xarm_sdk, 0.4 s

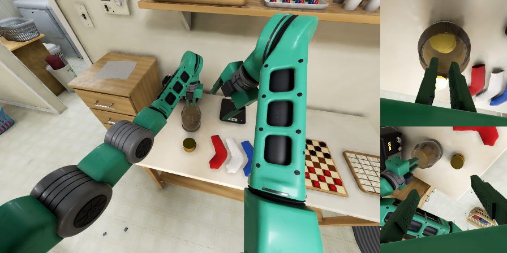R 578 202 372, 6 41 -91, -36 -84 -40, 92. L 657 403 170, 1 0 -100, 52 -85 0, 20. Base. Camera 255 50 697, 45 40 -80, 67 -74 0
right.set_servo_cartesian([577.8, 202.1, 372.1, -156.2, 5.9, -20.8])
right.set_gripper_position(756)
left.set_servo_cartesian([656.5, 403.3, 170.0, 180.0, -0.5, 31.3])
left.set_gripper_position(162)
base.move(0.0, 0.0, 0.0)

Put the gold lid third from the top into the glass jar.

right.set_servo_cartesian([577.8, 201.9, 371.8, -156.1, 5.9, -20.8])
left.set_servo_cartesian([646.9, 395.8, 257.5, 180.1, -0.1, 31.3])
left.set_gripper_position(408)
